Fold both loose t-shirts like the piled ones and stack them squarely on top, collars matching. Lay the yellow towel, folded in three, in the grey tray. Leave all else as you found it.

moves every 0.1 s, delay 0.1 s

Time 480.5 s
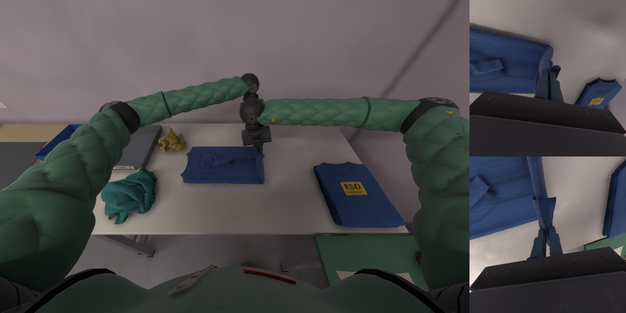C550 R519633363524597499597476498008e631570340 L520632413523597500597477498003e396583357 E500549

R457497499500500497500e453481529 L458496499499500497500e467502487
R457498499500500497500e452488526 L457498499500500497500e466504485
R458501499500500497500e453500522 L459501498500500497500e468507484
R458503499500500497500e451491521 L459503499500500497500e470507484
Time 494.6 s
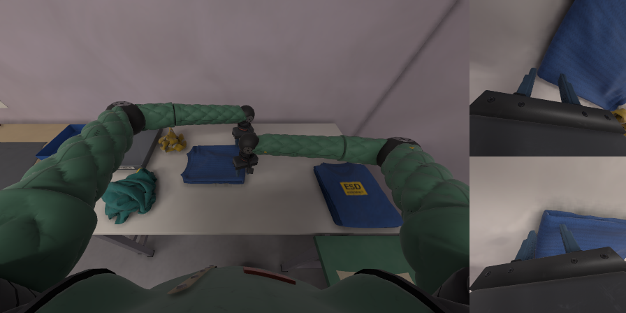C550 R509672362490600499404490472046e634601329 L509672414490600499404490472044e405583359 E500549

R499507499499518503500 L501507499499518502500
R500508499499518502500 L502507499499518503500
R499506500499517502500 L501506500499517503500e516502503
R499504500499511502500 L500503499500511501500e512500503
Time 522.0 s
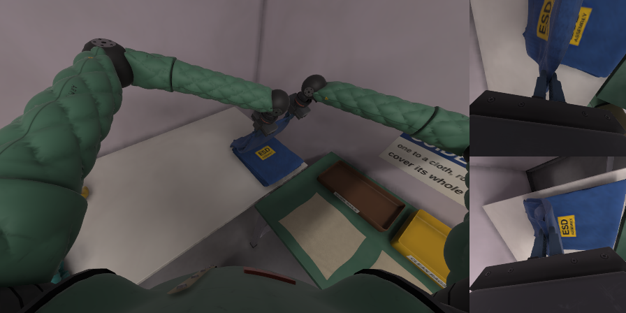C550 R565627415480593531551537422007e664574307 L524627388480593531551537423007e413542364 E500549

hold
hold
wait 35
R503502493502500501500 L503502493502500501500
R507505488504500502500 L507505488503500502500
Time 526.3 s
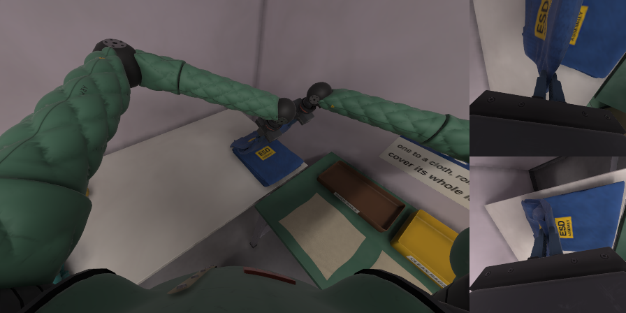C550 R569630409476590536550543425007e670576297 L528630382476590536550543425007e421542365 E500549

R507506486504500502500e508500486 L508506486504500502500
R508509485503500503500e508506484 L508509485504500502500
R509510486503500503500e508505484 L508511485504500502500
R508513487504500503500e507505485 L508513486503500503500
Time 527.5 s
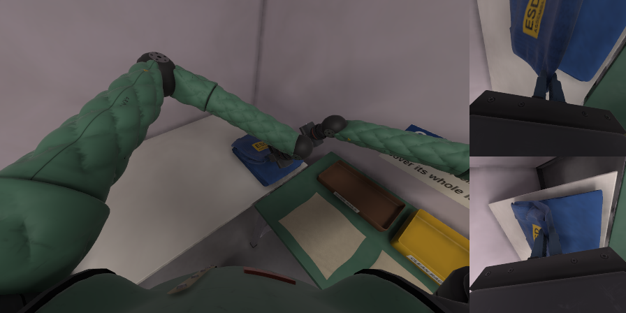C550 R580648394468581549544559432007e681578274 L538648366468581549545559432007e445552366 E500549

R506517488504500502500 L506517488504500502500
R506519489504500503500 L506519488503501502500
R505521489504500503500 L505521489503500502500e524515497
R505521489504500503500 L506521490504500502500
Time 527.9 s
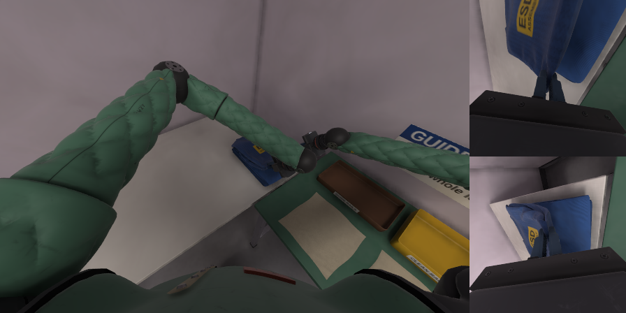C550 R582656390465577553542564435007e682580269 L541656362465577553542563435007e453558365 E500549

R506520489504500502500 L506521490504500503500
R506521489504500502500 L506521488504500503500
R506520489504500503500 L506519489504500502500
R505519489503500503500 L505519490504500502500
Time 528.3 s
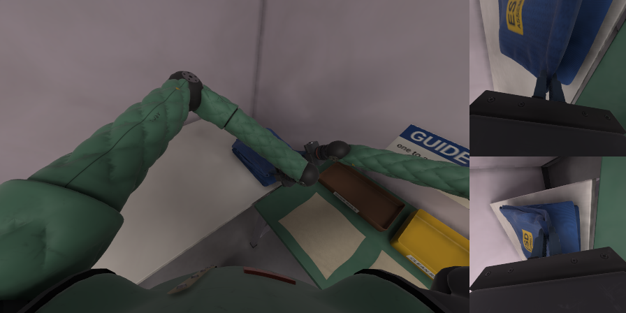C550 R585666386463573557540568439007e683582264 L543666358462573557540569439007e461565364 E500549

R502511493 L503511493
R500503497501500500500
L499499499
hold
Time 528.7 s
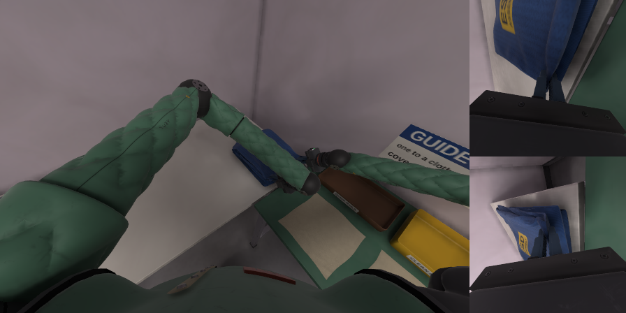C550 R586670384461571559539571441007e683583262 L544670356461571559539571441007e464567363 E500549

hold
hold
R499499499
hold
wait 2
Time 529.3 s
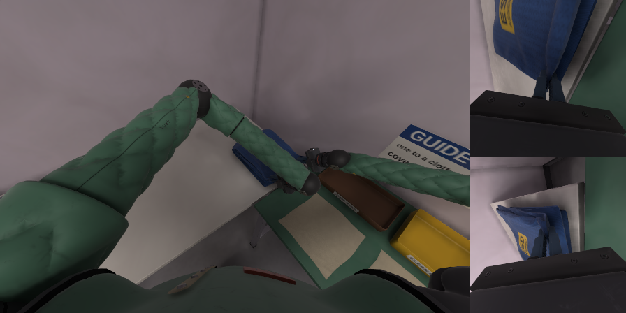C550 R586670384461571559539570441007e683583263 L544670356461571559539571441007e464567363 E500549

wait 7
R500499495 L500498496
R501499492500500500503 L501499493500500500505
L501499494
R500498497500501500512 L500498497500500500511
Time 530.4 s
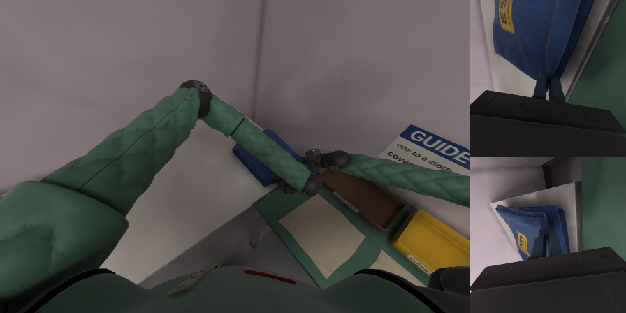C550 R587671382461571559539570441011e684582261 L545671354461571559539571441012e465568363 E500549

R500497499 L499497499
R499497499500500500509 L499497500500500500510
hold
R499497498 L500497498
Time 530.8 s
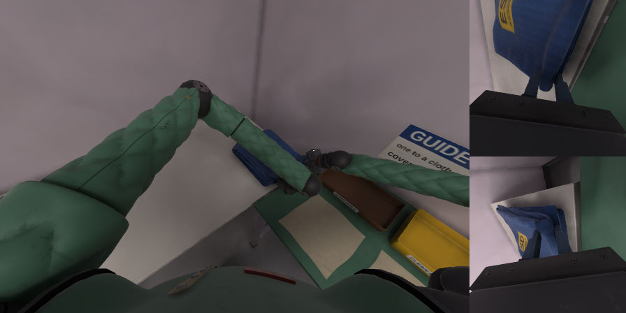C550 R587670382461571559539570440028e684582261 L545670355461571559539571441028e465568363 E500549

R503495492 L504495492
R508492486 L508493486e513501497
R510491482 L510492482e514500497
R510491482 L510491482e515502496
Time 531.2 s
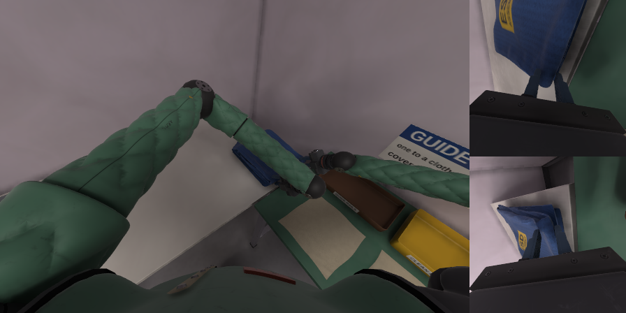C550 R590667377462571559539570440028e685578256 L548667349461571559539571441028e468567362 E500549

R509492482 L510492482e514503496
R509491484 L507491484499500499500
R506487489496500497500 L492486489495500497500
R504480494491500494500 L477480495491500494500
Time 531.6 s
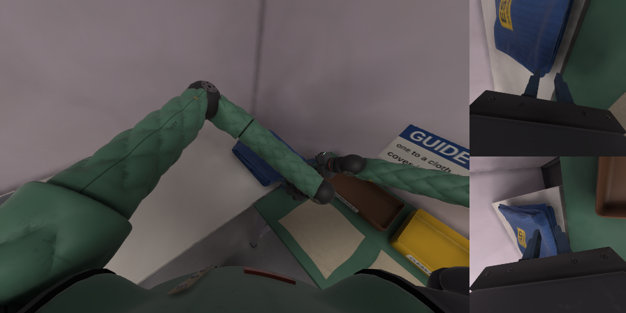C550 R594663372463574556540567438028e687573251 L548663344463574556541567438028e468567362 E500549

R500475497489500492500 L467476498489500492500
R500476497489500492500 L466476497489500492500e447488509
R501475497489500492500e498495513 L466475497489500493500
R503475496489500493500 L468475497489500493500
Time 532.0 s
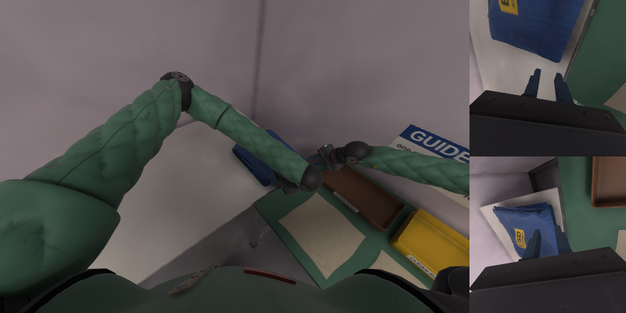C550 R595655371471584545546554429028e688570253 L537654343471585545546553429028e446561366 E500549

R503475497489500493500 L469475496489499493500
R502476497488500492500 L468476496489500493500
R502475497489500492500 L467476497489500493500
R502475497489500493505 L466476498490500493504
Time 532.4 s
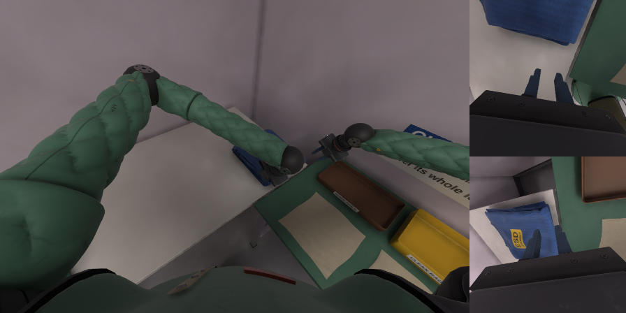C550 R596645370480593531551537422028e687568258 L524645343480593530551536422028e421558366 E500549

R500476502491500494500 L463478498492500494500e443491491
R497477507494500495509 L460481499494500496509
R496479509495500496500 L457482501495499497500
R496479510495500497505 L457482502495499497504
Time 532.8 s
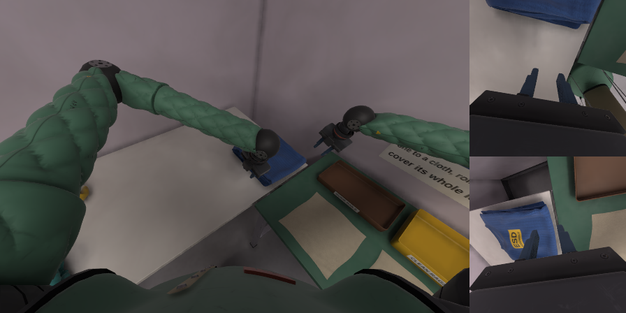C550 R596635372487597520553523419042e686568265 L506635343487597520553524419041e397553361 E500549

R497479510495500497500 L457482501495500497500
R496478510495500496504 L456482501495500497505e445491477
R496478509495500496500e491500525 L456483501495500497500e448490474
R496478509496500497505e490502525 L457483501495500497504
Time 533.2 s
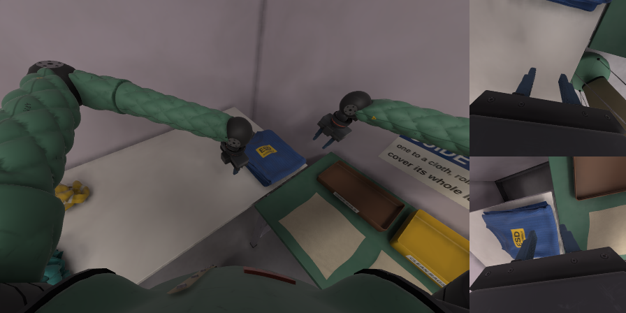C550 R596627377492599512554515417051e683567274 L488630344492599512554515417050e373550352 E500549

R497480509496500497500 L457484500495500497500
R497476510496500496504 L458480501495500497505
R496478509495500496500 L456482501495500497500
R495478510495500497505 L456482501495500497504
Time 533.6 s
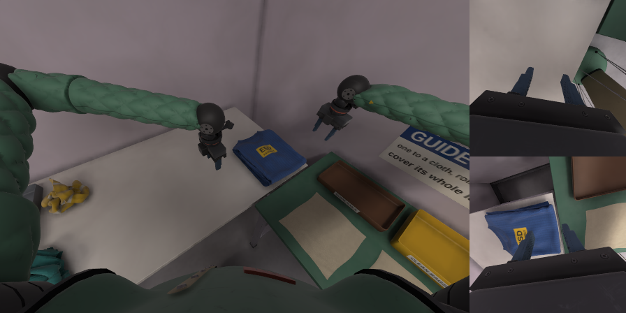C550 R595619381496600507554508417055e680567282 L473623345496600506555507416055e351547337 E500549

R496478510495500497500 L456482501495500497500e456496460
R496480508495500496500 L459483501495500497500e462496462
R498486505 L473489500
hold
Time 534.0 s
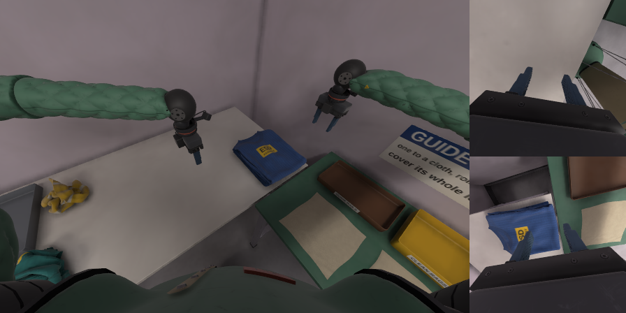C550 R594612385500600500555500416060e678566289 L458617346500600500555500416059e336546322 E500549

hold
hold
hold
hold
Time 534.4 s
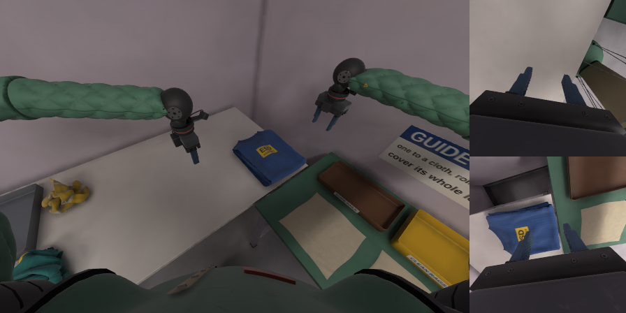C550 R594612385500600500555500416060e677566289 L458617346500600500555500416059e335546322 E500549

L498499499
L497500499
hold
L499499499
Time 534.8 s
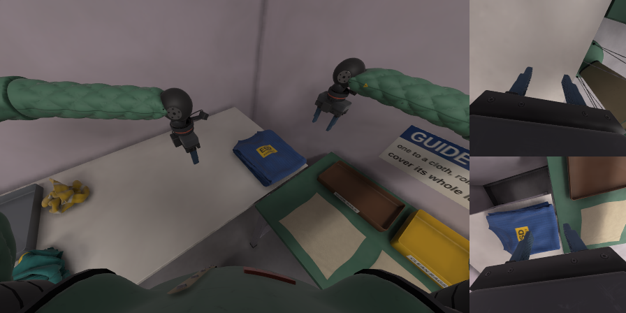C550 R594612385500600500555500416060e678566289 L458617346500600500555500416059e335546322 E500549

hold
hold
B500500502
L499499499 B500500512
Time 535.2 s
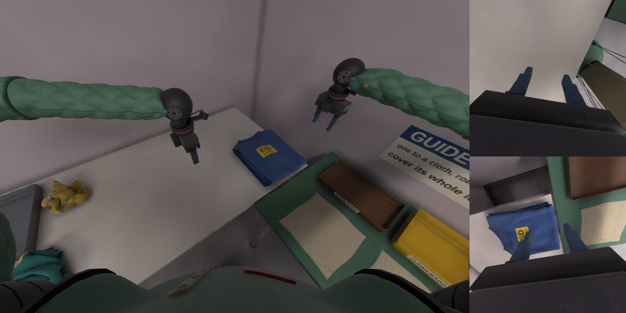C550 R594612385500600500555500416060e677566289 L458617346500600500555500416059e335546322 E500549

B500500526
B500500539
B500500551
B500500561
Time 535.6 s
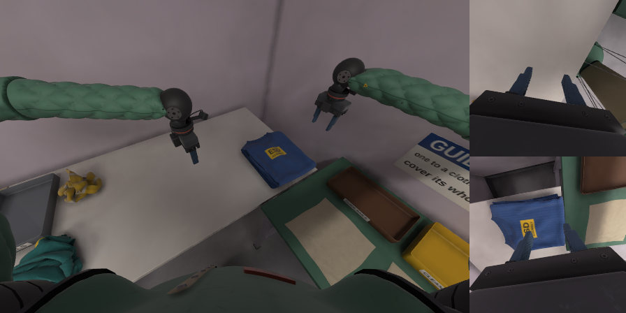C550 R594612385500600500555500416060e677566289 L457617347500600500555500416059e334546322 E500549

B500500570
B500500576
B500501579
B501501578
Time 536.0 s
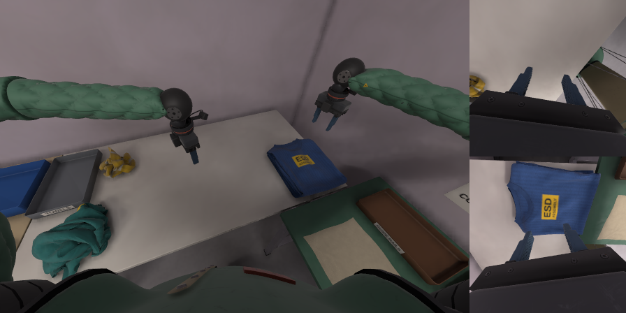C550 R594612384500600500555500416060e680566283 L458617346500600500555500416059e338546327 E500549

B501500577
B500500570
B500501564
B500501553
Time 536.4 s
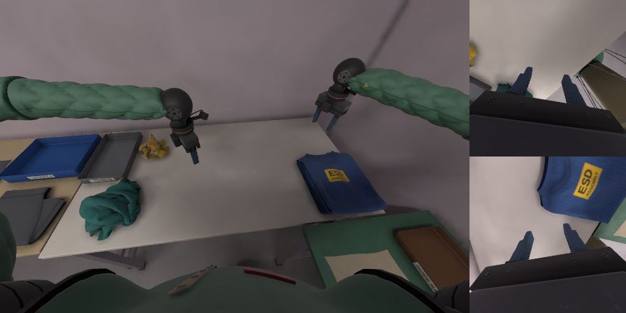C550 R594612384500600500555500416060e679566285 L458617346500600500555500416059e338546325 E500549

B500500542
B500500528
B500500514
hold
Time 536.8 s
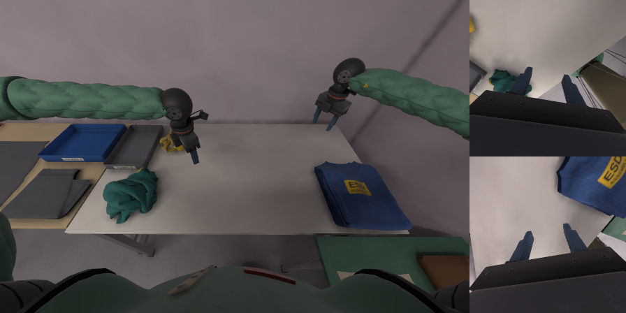C550 R595612385500600500555500416060e678566289 L458617346500600500555500416059e336546322 E500549

hold
hold
hold
hold
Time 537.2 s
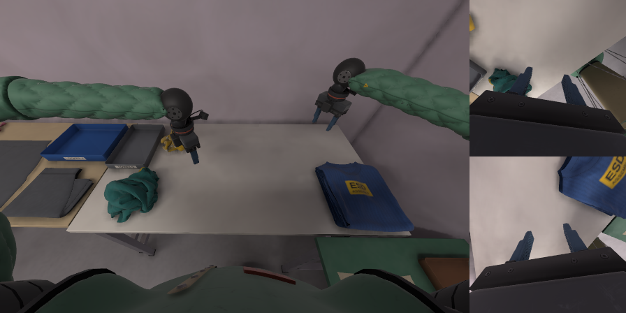C550 R594612385500600500555500416060e677566289 L458617346500600500555500416059e335546322 E500549

L480503498500494500500
L463507497500488500503
L453508496500485500500
L454508495500485500504e472508460
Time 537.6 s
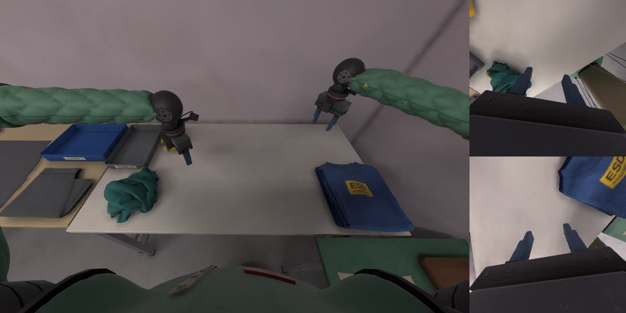C550 R594612384500600500555500416060e678566289 L444620346500600500568500426063e326549311 E500549

L455508496500485500500e473507459
L456508497500486500500e476508459
L456508497500486500500e477506458
L455510497500485500500e480507458
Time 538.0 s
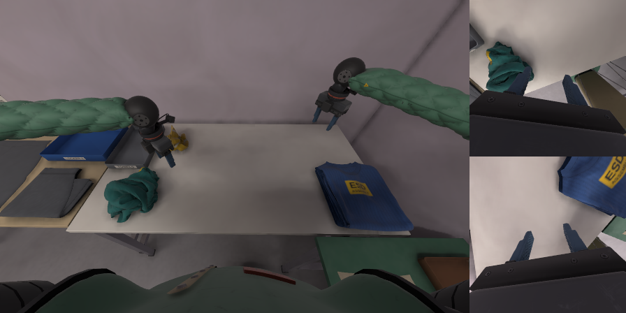C550 R594612385500600500555500416060e678566289 L428624346500600499580499440063e314552292 E500549

L456508497501485500500e481505458
L456508496501486500503
L455507496500486501500
L455508497500485501504
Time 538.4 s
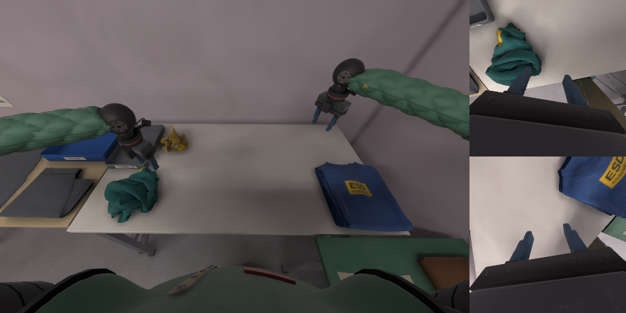C550 R595612385500600500555500416060e678566290 L409628345500600500591500458066e307554273 E500549

L457508497500485500500
L456508497500485500500
L456508497500486500500
L456508496500485500500
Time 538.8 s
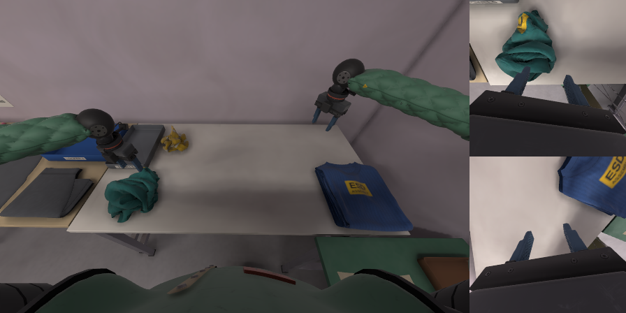C550 R595612385500600500555500416060e678566290 L391632345501600500598499478067e303556255 E500549

L456508496500485501503
L459507497500486501500
L474504498
L491501498500497500500
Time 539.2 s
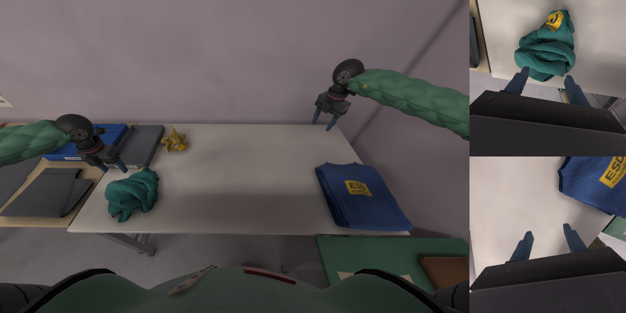C550 R595612385500600500555500416060e678566290 L375635344500600500600500496070e301557244 E500549

hold
L502498500
hold
hold
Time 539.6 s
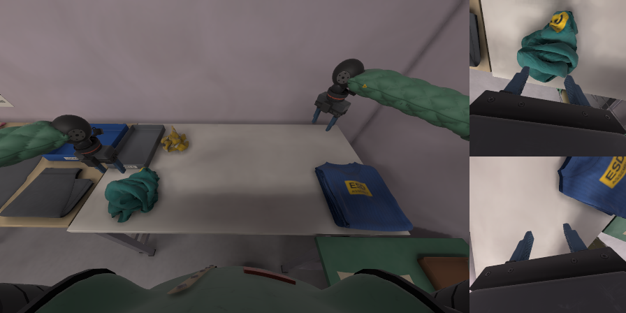C550 R595613385500600500555500416060e678566290 L375635344500600500600500497070e301557243 E500549

L501498498
L501497498
hold
hold
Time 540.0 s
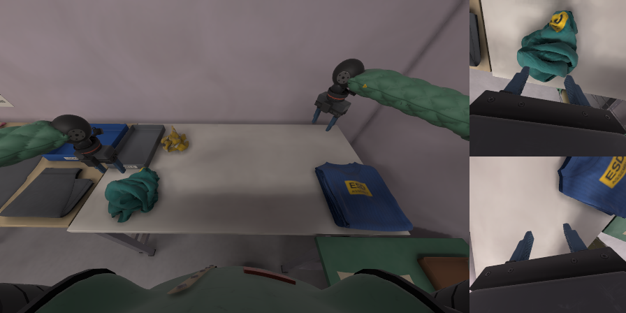C550 R595612385500600500555500416060e678566290 L375635344500600500600500497070e301557243 E500549

hold
L500503493500507500497
L499508487501515500494
L499511484501518500500
L499511484500518500495
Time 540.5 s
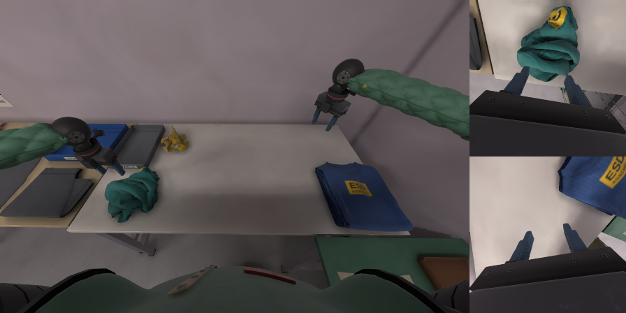C550 R595612385500600500555500416060e678566290 L374637341500600500599500484064e301557240 E500549

L499511484500518501500
L499511485500518500497
L499511485500518500500e501504494
L499511485500518500500e501504494
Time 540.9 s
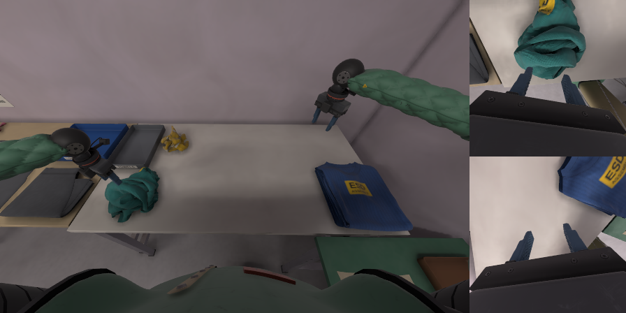C550 R595612385500600500555500416060e678566290 L374643334500600500590500456058e301557235 E500549

L499510485500518500500e501503494
L499509485500518500495e500501495
L498510485500517500500
L499511484500517500497
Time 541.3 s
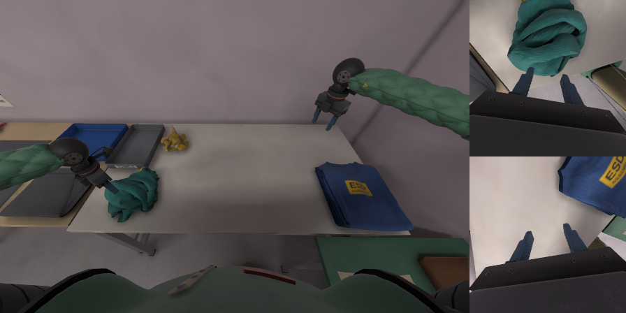C550 R595612385500600500555500416060e678566290 L373647329500600500577500437053e301558230 E500549

L499511484500518501500
L499510485500518501497
L499510485500518500500
L498510485500518500497
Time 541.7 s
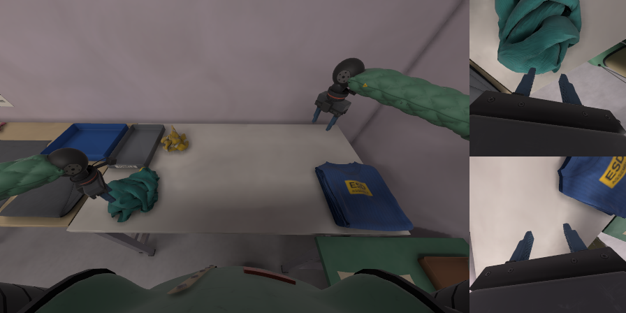C550 R595612386500600500555500416060e678566290 L372652323500600500559500419047e301557226 E500549

L499511485500518500500
L499511484500518500500
L499510485500517500500e501502494
L499512485500518500500
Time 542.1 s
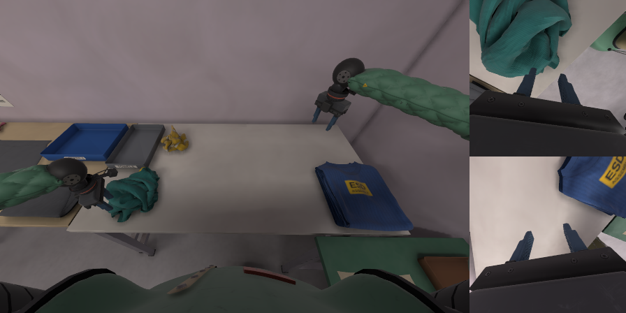C550 R595612386500600500555500416060e678566291 L371658316500600500533500406044e301557221 E500549

L499519487501518500500
L500527487500518500497
L500531489500518500500
L501529491500517500500
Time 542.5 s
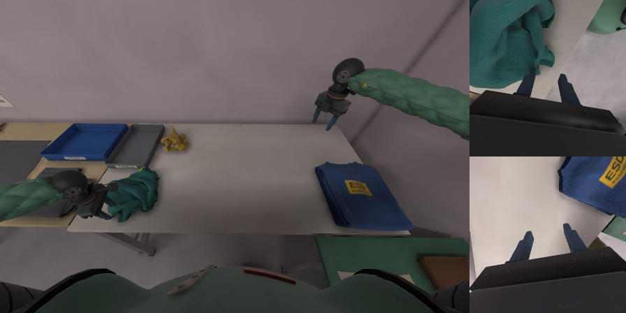C549 R595612386500600500555500416060e678566291 L370667312500600500510500401041e301557223 E500549

L501518493500511500500
hold
hold
hold
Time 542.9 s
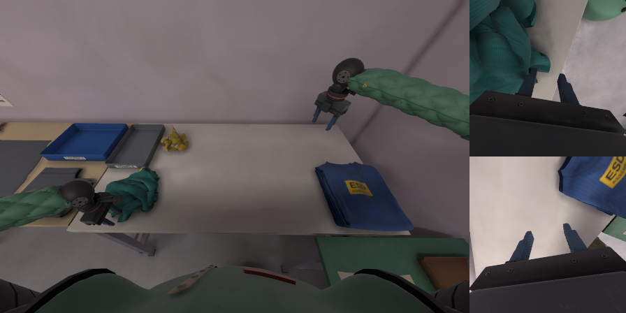C550 R595612386500600500555500416060e678566290 L371673310500600500497500400041e301557224 E500549

hold
hold
hold
hold
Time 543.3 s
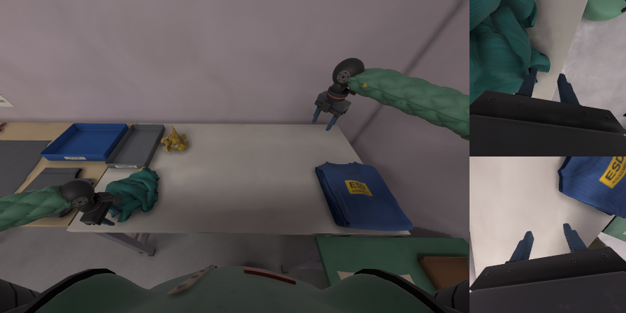C550 R595612386500600500555500416060e678566291 L370673310500600500497500400041e301557224 E500549

L500499499
hold
L500499499
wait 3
L501505502500501500496
L502511506500501500492
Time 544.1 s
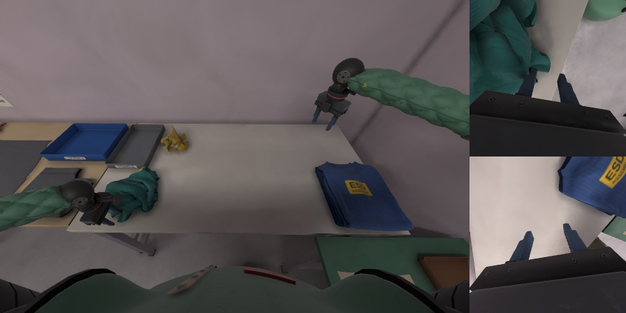C549 R595612386500600500555500416060e678566291 L370674311500600500497500400041e301557225 E500549

L502513508
L502512507
L501507503
hold
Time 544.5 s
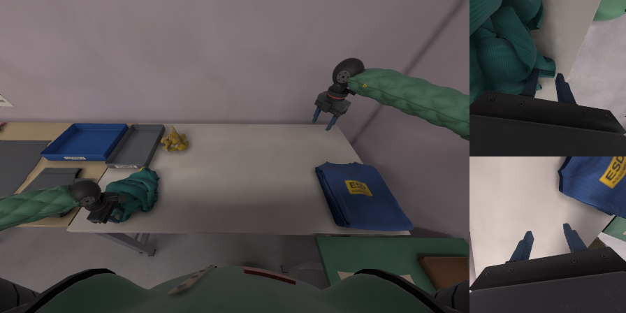C550 R595612386500600500555500416060e678566290 L371679314500600500496500400033e301559231 E500549

hold
hold
hold
hold
